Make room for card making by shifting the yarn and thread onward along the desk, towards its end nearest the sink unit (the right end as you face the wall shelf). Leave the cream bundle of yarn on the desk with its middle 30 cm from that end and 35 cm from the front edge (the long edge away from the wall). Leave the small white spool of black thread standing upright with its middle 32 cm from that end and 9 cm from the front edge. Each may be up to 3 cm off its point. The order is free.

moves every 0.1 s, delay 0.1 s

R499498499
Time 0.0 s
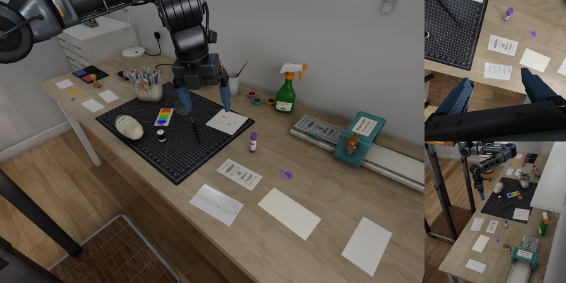C542 R493582374514599509596488476094e451521451

Re500509501
Re501523501
hold
hold
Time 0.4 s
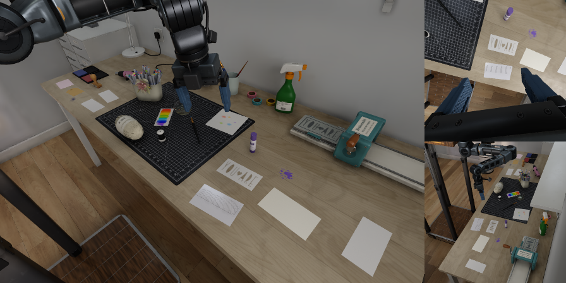C542 R493582373514599508596488476094e451525452

hold
R500499499e503561494
Re504577490
R499501500500500500500e502564488
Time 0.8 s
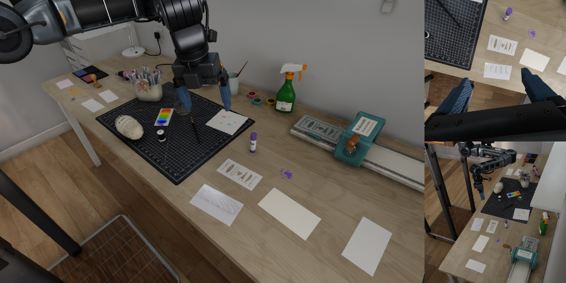C542 R493582373514599508596488475094e452534451

R493503507500499500500e492534500
R484508516498497500500e479524511
R474514526496493501500
R468518531493489503500
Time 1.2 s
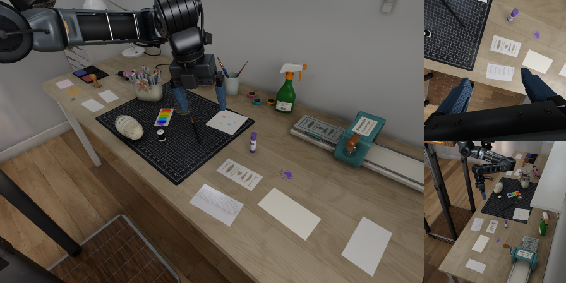C542 R489585378514599507597488479094e448553451

R465519534491487503500
R464519535491487502500
R463520535491486502500
R463520534490486502500
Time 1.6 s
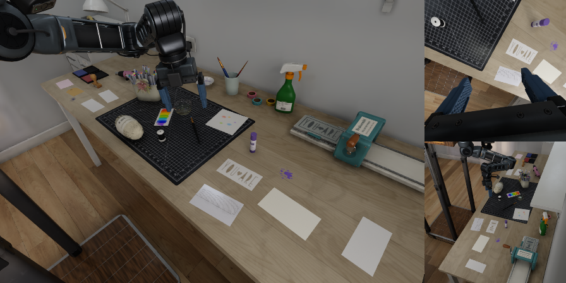C542 R474594393510599496599490498094e424566463

R462520532490486501500
R462519531490486500500
R461519531490487500500e417536484
R461520530491487500500e418538473
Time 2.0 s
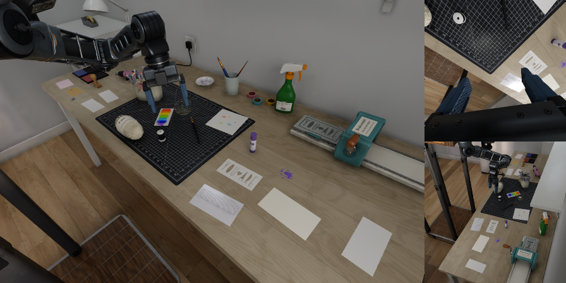C542 R459603408511598483598492520094e390579466

R460520528491486499500e419531466
R459519527491486498500e421522462
R458519526491486498500
R458519525491486498500
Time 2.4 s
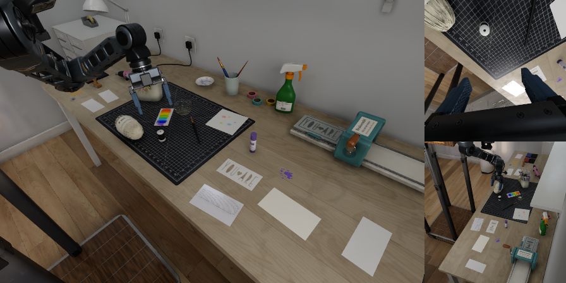C542 R442612420518595472592495540094e355592453

R457519524491486497500e432496456
R456518523491486497500e435488457
R456518522491486497500
R458517521492487496500
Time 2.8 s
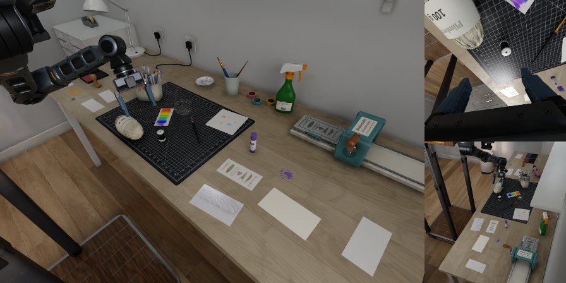C542 R424620431528589464581498558094e326593435

R462515518493489496500
R466513516495491497500
R472511512496493498500e485500471
R477508509498495498500
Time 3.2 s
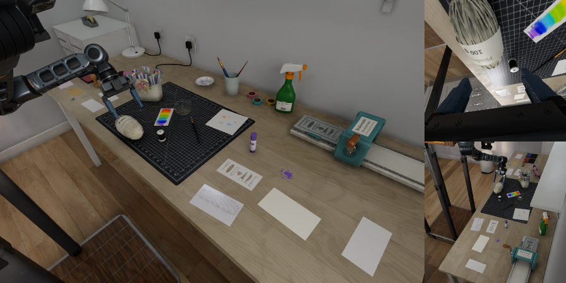C542 R408627439539584461571500570094e311591416

R486505505499498499500
R494501502
hold
hold
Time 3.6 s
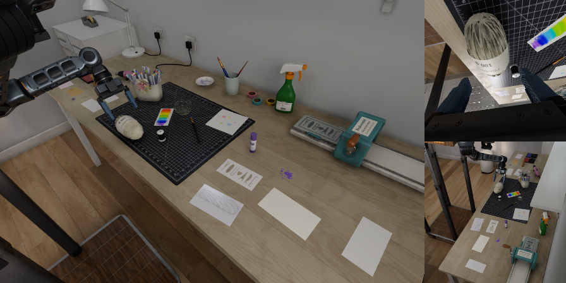C542 R403629441541582461569500572094e308591410

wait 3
R500497498
hold
hold
R501500498
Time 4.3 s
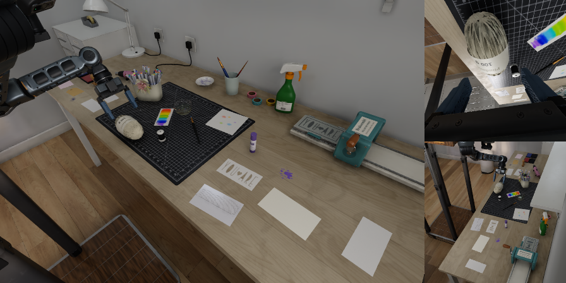C542 R404629441541582461569500572094e308591411

R501510497500499500500
R501521496500498500500
R502528496501497500500e504512485
R502531496501497500500e505513485
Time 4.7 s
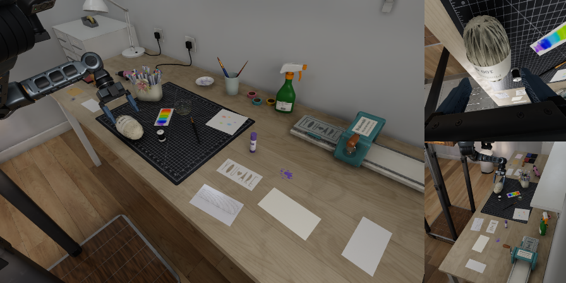C542 R404635440541582461568500573094e308592409

R502528496e505510489
R501524496e504507493
R500518497e503505495
R500513497
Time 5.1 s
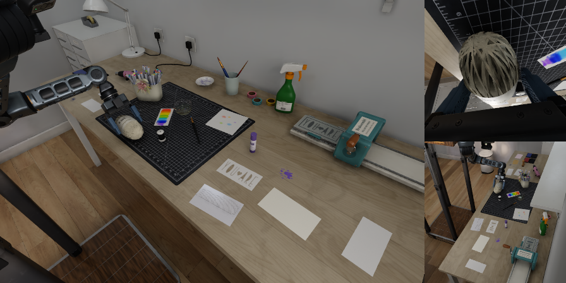C542 R405647439542583462567500575094e310597404

R500506499
R500501499
hold
R500498499500500500496
hold
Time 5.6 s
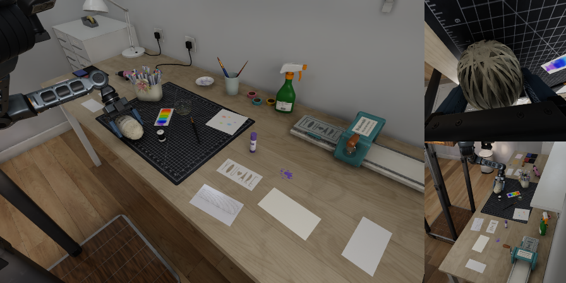C542 R405650439542583463567500575094e311598403

hold
hold
hold
R500498499500500500496
hold
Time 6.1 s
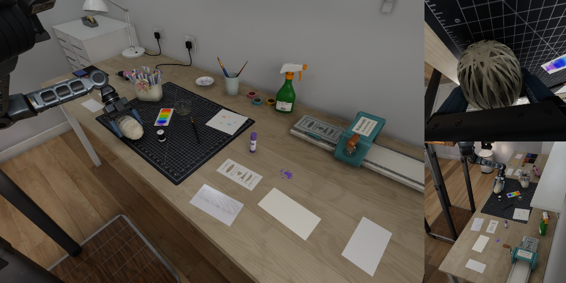C542 R405650438542583463567500575086e311598403

R500499499500500500496
hold
hold
R500499499500500500496
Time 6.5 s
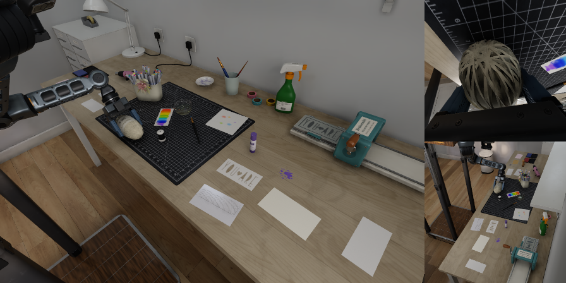C542 R405650439542583462567500575083e311598403

hold
R500499499500500500496
hold
R500498498500500500496
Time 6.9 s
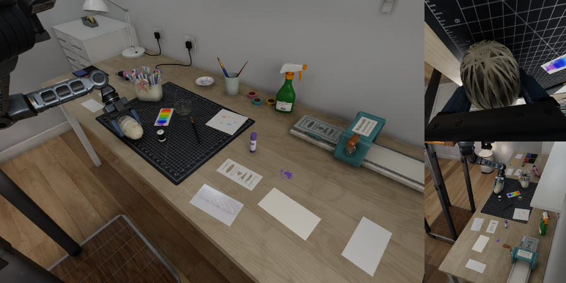C542 R405650439542582462567500575079e311598403

hold
R500498499500500500496
R500497499
R500489499501500500496
